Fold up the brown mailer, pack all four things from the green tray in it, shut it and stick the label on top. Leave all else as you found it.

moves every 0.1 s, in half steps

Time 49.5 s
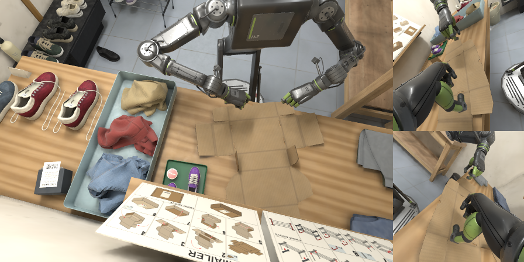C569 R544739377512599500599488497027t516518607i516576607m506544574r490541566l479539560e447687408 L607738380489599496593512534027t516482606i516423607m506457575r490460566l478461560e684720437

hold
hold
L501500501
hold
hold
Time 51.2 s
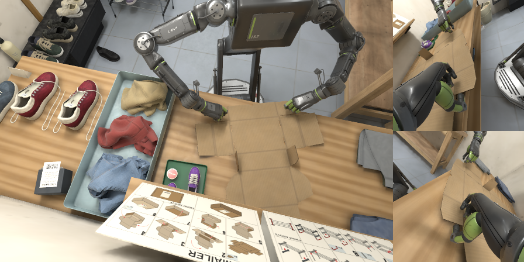C569 R520764372511599499599489493027t516518607i516576607m506544574r490541566l479539560e442686419 L619761382489599498595511528027t516482606i516423607m506457575r490460566l478461560e687720450

R505528503 L496528501
R504514502 L499514501
hold
hold
hold
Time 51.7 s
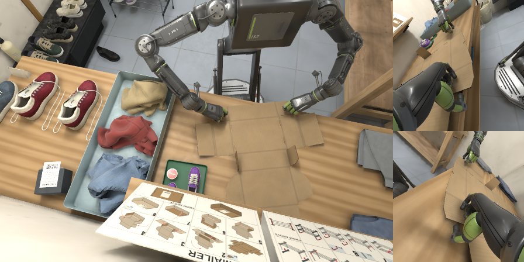C569 R520767372511599499599489493027t516518607i516576607m506544574r490541566l479539560e443688418 L618764382489599497595511528027t516482606i516423607m506457575r490460566l478461560e686721451

R504498502 L494498500
R510498502 L490498498
R515498502 L487496498
R515496502 L487494498
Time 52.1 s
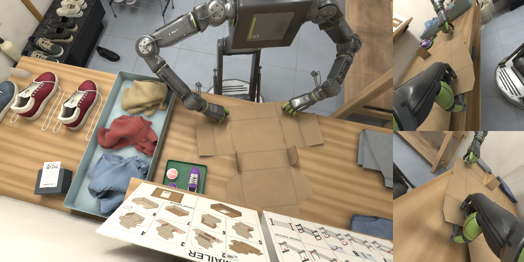C569 R522767372511599499599489493027t516518607i516576607m506544574r490541566l479539560e444689417 L616764382490599497595511528027t516482606i516423607m506457575r490460566l478461560e685722450

R510490502 L492492499
R507484502 L494490500
R505482503 L496490501
R504486502 L496490501
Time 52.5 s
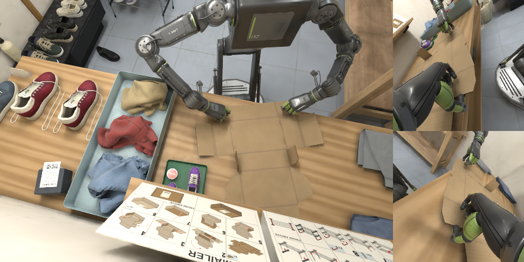C569 R524764372510599499599489493028t516516607i516576607m506544574r490541566l479539560e443688417 L615762381490599497595511528029t516484607i516423607m506457575r490460566l478461560e684722449

R504492502t501501499 Lt500498499
hold
R501498501t501502499
Lt500498499
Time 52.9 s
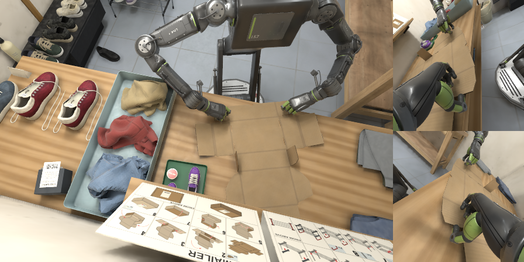C569 R524764372510599499599489493028t516517606i516576607m506544574r490541566l479539560e443688417 L615761381490599497595511528028t516484607i516423607m506457575r490460566l478461560e685722449

R503498503 L500498503
R511496504 L505496503
R520492504 L513494502t500498499
R525488504 L514490504
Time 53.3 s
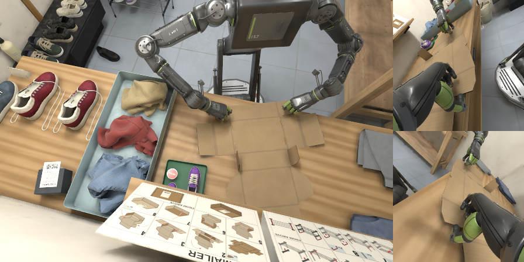C569 R525763373510599499599489493027t517517606i516576607m506544574r490541566l479539560e444688417 L617761381490599497596511528028t516483607i516423607m506457575r490460566l478461560e685721449

R528484505 L511484504
R528480505 L503478503
R525476504 L496476501
R521476506t500501500 L487478501
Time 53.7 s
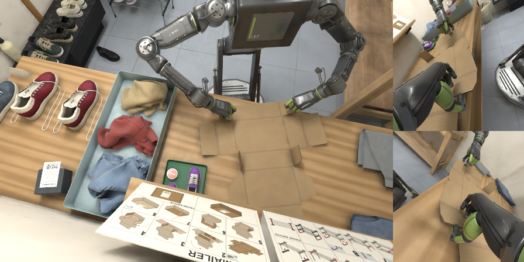C569 R530759373510599499599490493027t517517606i516576607m506544574r490541566l479539560e444688415 L618757382490599497596511528027t516482606i516423607m506457575r490460566l478461560e687719449

R515480505t499501500 L484480500
R511490504 L487488501
Rt500501499 Lt501499499
hold
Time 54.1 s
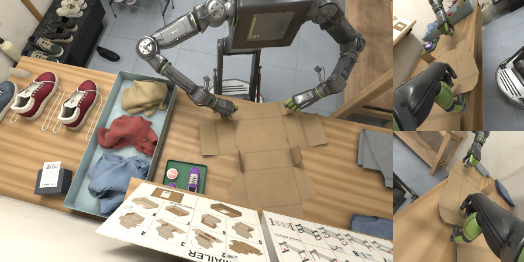C569 R532757373510599499599490493027t516517607i516576607m506544574r490541566l479539560e445688414 L616754381490599497596510528027t516482606i516423607m506457575r490460566l478461560e687719447

hold
R513490502 L487492501
R522482504 L477482499t501500500
R531478505 L467478499
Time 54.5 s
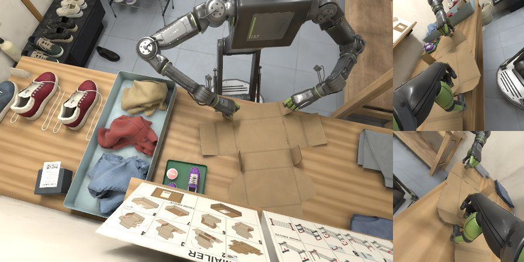C569 R534754373510599499599490493027t516517606i516576607m506544574r490541566l479539560e445688413 L614751381490599497596510528027t516482606i516423607m506457575r490460566l478461560e686720445

R538478507501500499500 L460480498e479522476
R544484507e515504471 L456484496e473526473
R546490507501498499500 L454492496e472526471
R551498506501496499500t501500500 L448504495499494501500e466530477
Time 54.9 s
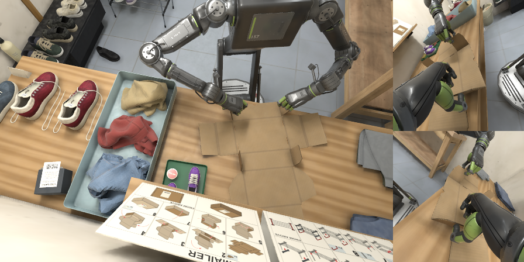C569 R544751375511599500599489494026t516518606i516576607m506544574r490541566l479539560e448689408 L605749380490599498595510528027t517482606i516423607m506457575r490460566l478461560e681724439

R553504509500492497500 L444506494499488501500t499500500e463534485
R552516510500488497500t501499500 L445514495500484503500
R549526510499486499500 L452526494498482504500
R545536508497486497500t500499500 L459540496497480503500
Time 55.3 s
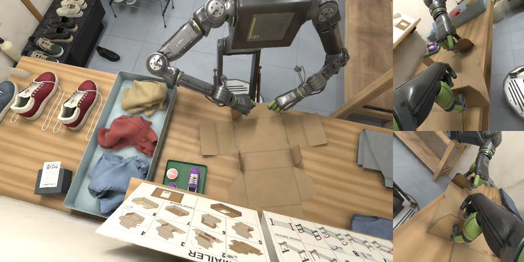C569 R555755376512599500599488503027t517518606i516576607m506544574r490541566l479539560e455695400 L594753378488599496591513540027t516482606i516423607m506457575r490460566l478461560e673731437

R538542507499486496500 L466544495497478503500
R527544506500488497500 L477546499499482501500
R517542504 L486546499499488501500
R511532504499498499500 L492532499
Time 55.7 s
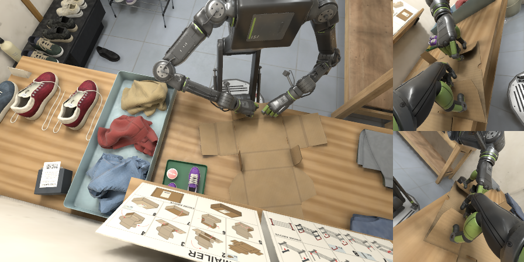C569 R560763377514599502599486510027t516518606i516576607m506544574r490541566l479539560e461701396 L589761377488599494586514549027t516482606i516423607m506457575r490460566l478461560e667737442

R505522503499498499500 L496522501
R501512501t499499500 L497512503t501501500
R500500500 L500500503
R496478501 L504476502
